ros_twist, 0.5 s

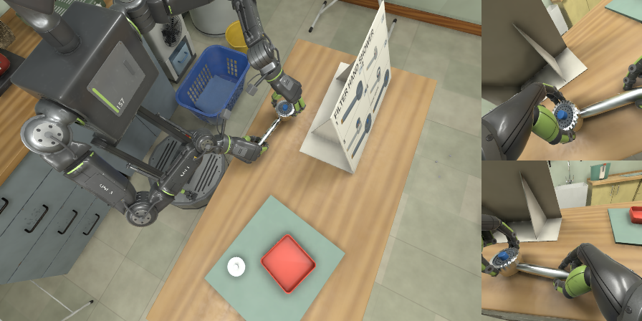R 504 65 16, 20 66 -72, 96 -29 0, 10, tips 15 30 124, 16 64 125, 6 45 63, -10 43 56, -22 42 51. L 545 203 46, 0 -1 -100, -100 8 0, 61, tips 15 -6 125, 24 -81 125, 6 -82 125, -10 -43 56, -22 -42 51. Base. Camera 630 -249 783, -21 27 -94, 92 38 -9

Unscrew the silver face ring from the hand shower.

right_twist: {linear: {x: 0.000, y: 0.000, z: 0.000}, angular: {x: 0.00, y: 0.00, z: 0.00}}
right_gripper: {position: 0.000}
right_thumb: {thumb_x: 0.000, thumb_y: 0.000, thumb_z: 0.000}
right_index: {index_x: 0.000, index_y: 0.000, index_z: 0.000}
right_middle: {middle_x: 0.000, middle_y: 0.000, middle_z: 0.000}
right_ring: {ring_x: 0.000, ring_y: 0.000, ring_z: 0.000}
right_little: {little_x: 0.000, little_y: 0.000, little_z: 0.000}
left_twist: {linear: {x: 0.002, y: 0.003, z: 0.000}, angular: {x: 0.00, y: 0.01, z: 1.91}}
left_gripper: {position: 0.047}
left_thumb: {thumb_x: 0.000, thumb_y: 0.000, thumb_z: 0.000}
left_index: {index_x: 0.000, index_y: 0.000, index_z: 0.000}
left_middle: {middle_x: 0.000, middle_y: 0.000, middle_z: 0.000}
left_ring: {ring_x: 0.000, ring_y: 0.000, ring_z: 0.000}
left_little: {little_x: 0.000, little_y: 0.000, little_z: 0.000}
cmd_vel: {linear: {x: 0.000, y: 0.000}, angular: {z: 0.000}}
